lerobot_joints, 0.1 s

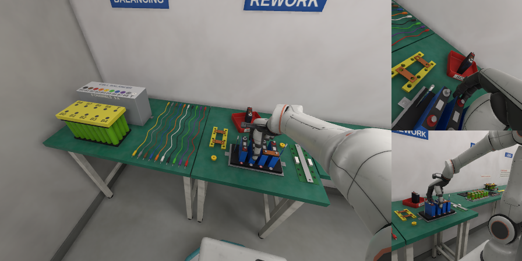R joints 1 -9 125 -7 32 -10, 559 14 89, -1 0 -100, 100 0 -1, 100, tips 22 0 177, 34 121 178, 9 121 178, -15 61 79, -31 60 72. Torso joints 353. Base. Camera 22 175 626, 72 16 -67, 22 -98 0
{"j1.pos": 1.2, "j2.pos": -9.1, "j3.pos": 125.3, "j4.pos": -6.5, "j5.pos": 31.8, "j6.pos": -10.4, "grip.pos": 73, "thumb_x.pos": 22.1, "thumb_y.pos": 0.1, "thumb_z.pos": 176.7, "index_x.pos": 33.8, "index_y.pos": 121.3, "index_z.pos": 178.0, "middle_x.pos": 8.9, "middle_y.pos": 121.3, "middle_z.pos": 177.9, "ring_x.pos": -14.6, "ring_y.pos": 61.3, "ring_z.pos": 79.4, "little_x.pos": -31.3, "little_y.pos": 60.1, "little_z.pos": 72.3, "t1.pos": 352.8, "forward.pos": 0.0, "left.pos": 0.0, "turn_left.pos": 0.0}

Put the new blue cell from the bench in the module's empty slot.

{"j1.pos": 1.2, "j2.pos": -8.9, "j3.pos": 125.3, "j4.pos": -6.6, "j5.pos": 31.8, "j6.pos": -10.4, "grip.pos": 87, "thumb_x.pos": 21.1, "thumb_y.pos": -8.9, "thumb_z.pos": 176.7, "index_x.pos": 33.8, "index_y.pos": 136.3, "index_z.pos": 178.0, "middle_x.pos": 8.9, "middle_y.pos": 136.3, "middle_z.pos": 177.9, "ring_x.pos": -14.6, "ring_y.pos": 61.3, "ring_z.pos": 84.4, "little_x.pos": -30.3, "little_y.pos": 57.1, "little_z.pos": 78.4, "t1.pos": 352.8, "forward.pos": 0.0, "left.pos": 0.0, "turn_left.pos": 0.0}
